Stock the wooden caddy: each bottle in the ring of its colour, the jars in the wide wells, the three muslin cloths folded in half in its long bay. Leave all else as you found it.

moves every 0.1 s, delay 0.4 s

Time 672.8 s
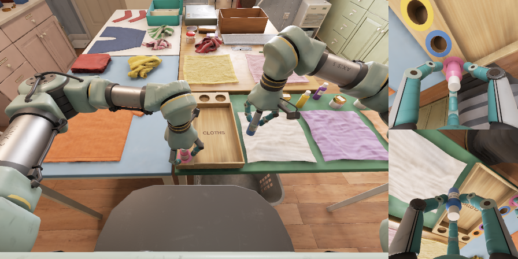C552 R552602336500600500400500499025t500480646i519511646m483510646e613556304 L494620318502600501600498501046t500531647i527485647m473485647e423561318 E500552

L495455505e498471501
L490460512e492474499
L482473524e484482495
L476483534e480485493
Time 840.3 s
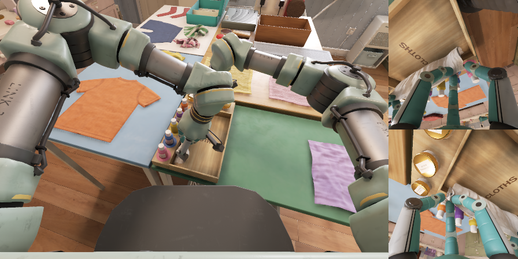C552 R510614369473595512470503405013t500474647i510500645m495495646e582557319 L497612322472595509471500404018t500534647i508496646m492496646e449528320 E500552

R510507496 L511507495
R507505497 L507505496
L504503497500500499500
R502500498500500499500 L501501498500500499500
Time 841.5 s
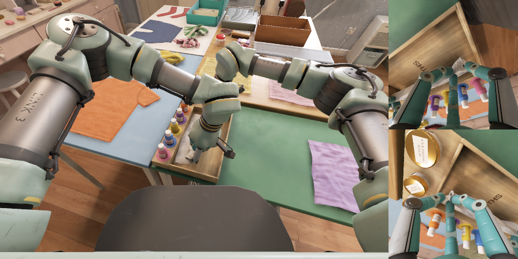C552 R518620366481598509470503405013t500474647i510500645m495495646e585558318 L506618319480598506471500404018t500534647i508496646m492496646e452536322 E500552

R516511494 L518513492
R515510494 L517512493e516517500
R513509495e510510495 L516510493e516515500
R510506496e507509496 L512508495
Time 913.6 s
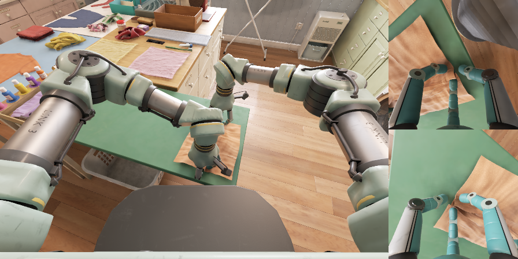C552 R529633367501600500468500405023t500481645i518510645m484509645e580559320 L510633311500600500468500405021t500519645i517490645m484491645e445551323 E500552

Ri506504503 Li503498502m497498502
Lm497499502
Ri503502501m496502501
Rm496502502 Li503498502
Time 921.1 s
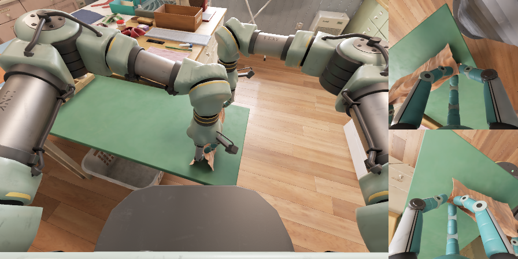C552 R527607366500600500468500405011t500479647i509504646m492502646e581543320 L509608314500600501468501405010t500521647i509496647m492498646e442534321 E500552

R476479500 L478478499
R478480500500499500500 L480481499500499500500
R483484500 L485484498
R488488500500499500500 L489488498
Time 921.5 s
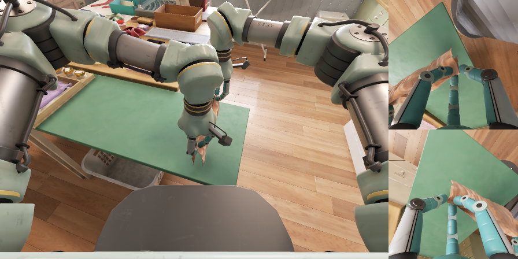C552 R521599366500600500469500405011t500479647i509504646m492502646e576538320 L504600314500600500469500405010t500521647i509496647m492498646e436528319 E500552

L494493498
L497496499
hold
hold
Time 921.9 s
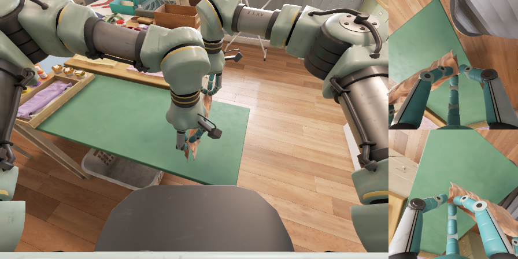C552 R514594367500600500470500405011t500479647i509504646m492502646e569534321 L498594314500600500470500405010t500521647i509496647m492498646e429524317 E500552

hold
hold
hold
hold
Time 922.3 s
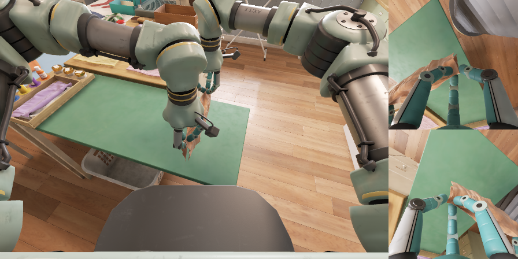C552 R513593367500600500471500404011t500479647i509504646m492503646e567533321 L497593314500600500470500405010t500521647i509496647m493497646e428523316 E500552

hold
hold
hold
hold
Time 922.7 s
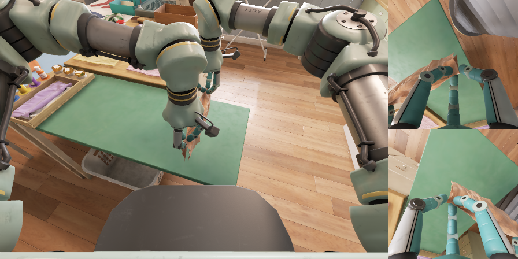C552 R513593367500600500471500404011t500479647i509504646m492503646e567533321 L497593314500600500470500405010t500521647i509496647m493497646e428523316 E500552

hold
hold
hold
B501503500
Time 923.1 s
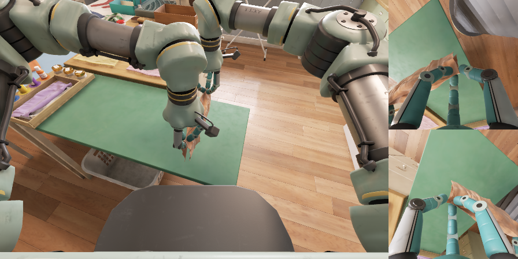C552 R513593367500600500471500404011t500479647i509504646m492503646e567533321 L497593314500600500470500405010t500521647i509496647m493497646e428523316 E500552

B502508500
B504515499
B506521499
B508526499
B510531499
B511537499
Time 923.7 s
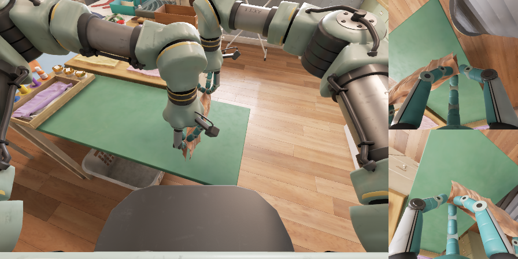C552 R513593367500600500471500404011t500479647i509504646m492503646e566534321 L496593314500600500470500405010t500521647i509496647m493497646e427523317 E500552

B512542499
B513546499
B515550498
B516554498
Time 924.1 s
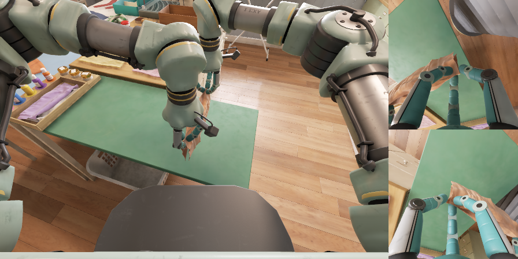C552 R513593367500600500471500404011t500479647i509504646m492503646e566534321 L496593314500600500470500405010t500521647i509496647m493497646e427523317 E500552

B517557498
B518561498
B519564498
B520567498
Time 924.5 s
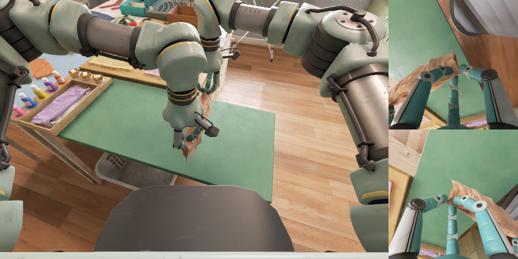C552 R513593367500600500471500404011t500479647i509504646m492503646e567534321 L497593314500600500470500405010t500521647i509496647m493497646e427523317 E500552

B521568498
B521570498
B521571498
B521572498
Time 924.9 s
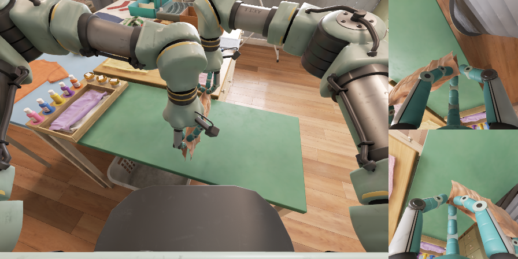C552 R513593367500600500471500404011t500479647i509504646m492503646e567534321 L497593314500600500470500405010t500521647i509496647m493497646e427523316 E500552

B521572498
B521572498
B522571497
B521570497
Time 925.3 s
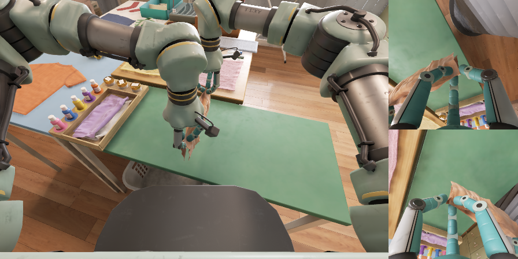C552 R513593367500600500471500404011t500479647i509504646m492503646e567534321 L497593314500600500470500405010t500521647i509496647m493497646e428523316 E500552

B520569498
B520567498
B519564498
B518561498
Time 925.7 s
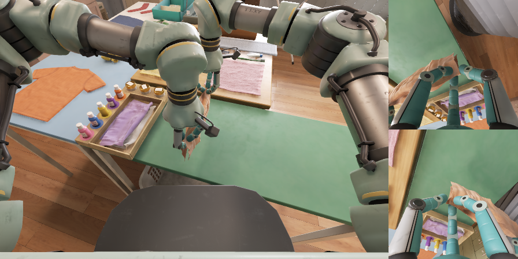C552 R513593367500600500471500404011t500479647i509504646m492503646e567534321 L497593314500600500470500405010t500521647i509496647m493497646e428523317 E500552

B517558499
B516554498
B515550498
B514546498
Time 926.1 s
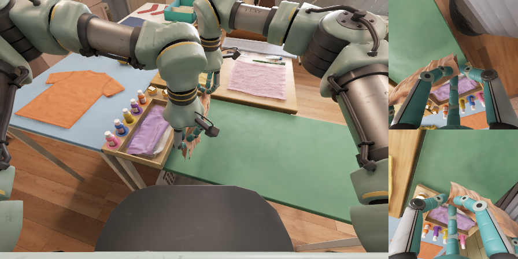C552 R513593367501600500471500404011t500479647i509504646m492503646e568533321 L497593313500600500470500405010t500521647i509496647m493497646e428523316 E500552

B512541499
B511536499
B509531499
B508526499
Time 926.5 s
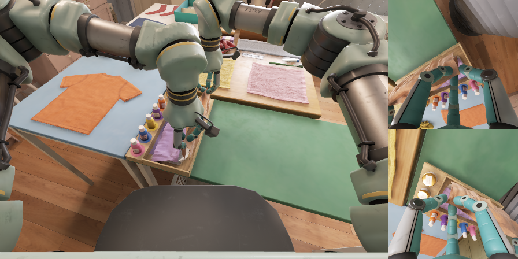C552 R513593367501600500471500404011t500479647i509504646m492503646e568533321 L497593313500600500470500405010t500521647i509496647m493497646e428523316 E500552

B506521500
B505515500
B503509500
hold
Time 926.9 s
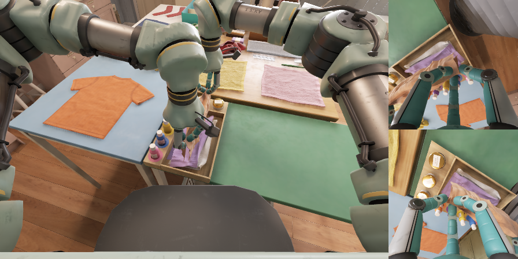C552 R514593367501600500471500404011t500479647i509504646m492503646e568533321 L497593313500600500470500405010t500521647i509496647m493497646e429523316 E500552

hold
hold
hold
hold
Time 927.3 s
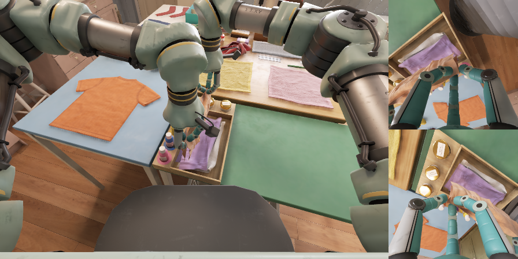C552 R514593367501600500471500404011t500479647i509504646m492503646e568533321 L497593313500600500470500405010t500521647i509496647m493497646e429523316 E500552

hold
hold
R499501499501500502500 L499500499501500502500
R498503499502500504500 L498501499501500504500
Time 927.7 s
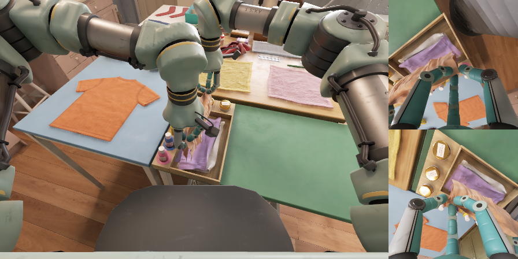C552 R513593367500600500471500404011t500479647i509504646m492503646e567533321 L497593314500600500470500405010t500521647i509496647m492497646e427523316 E500552

R495508500503500506500 L496504500502500507500
R493511500504500509500 L494506501503499509500
R492514501505500510500 L492507501503499511500
R491515501505500511500 L491508501504499512500
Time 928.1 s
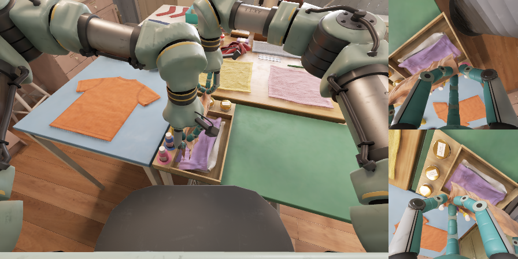C552 R513593367500600500471500404011t500479647i509504646m492503646e568534321 L497593314500600500470500405010t500521647i509496647m492498646e428523316 E500552

R491515501505500511500 L491508501504499512500
R490515501505500512500 L491508501504500512500
R489516501505500512500 L490509502504500512500
R488516501505499512500 L489509502503500512500
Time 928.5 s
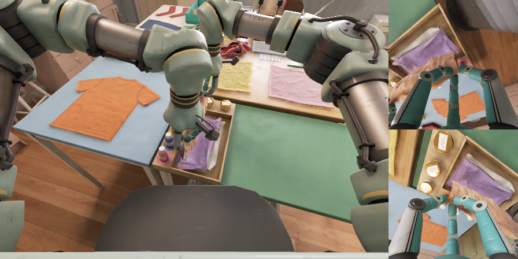C552 R511596367492600504471501404011t500479647i509504646m492503646e571538321 L495595314491600503471500404010t500521647i509496647m492498646e432521317 E500552

R488515502504500511500 L489510502503499511500
R490514502504500509500 L490510502503500509500
R494512501502500506500 L494510500
R498510499 L498509499501500503500
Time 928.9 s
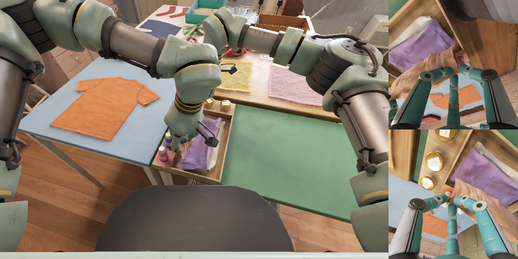C552 R507602368480598509470502405011t500479647i509504646m492503646e576546321 L491598315478597507471500404010t500521647i509496647m492497646e438519317 E500552

R502506498 L502507497
R504505497 L505506497
R507505497 L508507496
R509506496 L511508495
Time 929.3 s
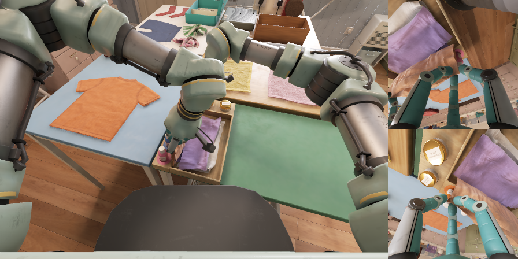C552 R504607369470594513470503405011t500479647i509504646m492503646e579553320 L488601316468594509471500404010t500521647i509496647m492497646e443519317 E500552

R511507496500500499500 L513509495500500499500
R512507495500500498500 L514509494500500498500
R512507495 L515510494500500497500
R512507495499500497500 L514510494499500497500
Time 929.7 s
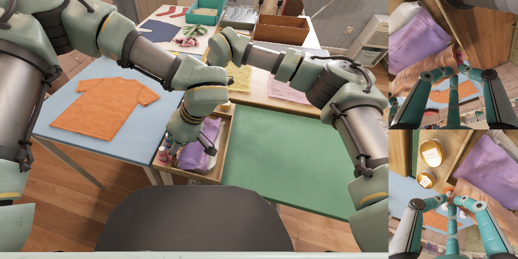C552 R505609369468594513470503405011t500479647i509504646m492503646e581555320 L489604316467594509472500404010t500521647i509496647m492497646e445520318 E500552

R511507495499500497500 L514510494499500497500
R511508495499500496500 L514510495499500496500
R512508495499500496500 L513511495499500496500
R512508495499500496500 L513511495499500496500
